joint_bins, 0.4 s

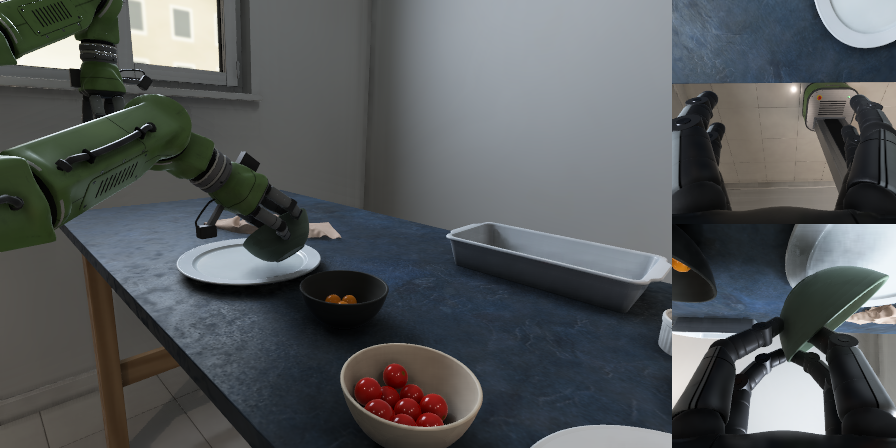R joints -38 15 39 49 126 72 109, 687 116 1020, 81 1 -59, -4 100 -5, 0, tips 19 -6 145, 18 8 146, -18 10 146, -18 -4 144. L joints 31 18 87 11 106 164 163, 503 448 1134, -2 -2 -100, -3 -100 2, 126, tips 18 74 147, 18 -74 147, -18 -74 147, -18 74 147. Torso joints 775. Camera 299 -437 1189, 65 72 -24, 75 -67 3

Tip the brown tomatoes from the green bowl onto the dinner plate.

123 135 122 119 114 121 117 0 128 128 128 128 128 127 128 128 128 128 128 128 128 128 128 128 128 128 128 255 128 128 128 128 128 128 128 128 128 128 128 128 128
